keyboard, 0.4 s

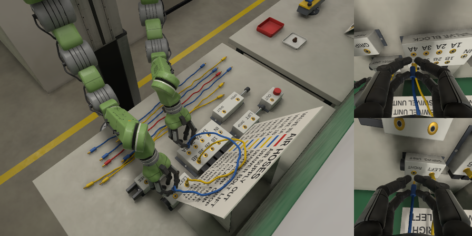R -39 819 271, 34 90 -28, 61 1 80, 4, tips 18 -10 147, 18 10 147, -18 12 147, -18 -12 147. L 20 819 447, 26 90 -35, 80 -1 59, 4, tips 18 10 146, 18 -10 147, -18 -12 147, -18 12 147. Base. Camera 939, -1 83 56, 100 1 0

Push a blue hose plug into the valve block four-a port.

R> d4 f30 s1 k2 j3 middle 0 -1 -1 ring 0 1 -1 L> d4 f31 i2 l1 middle 0 1 -1
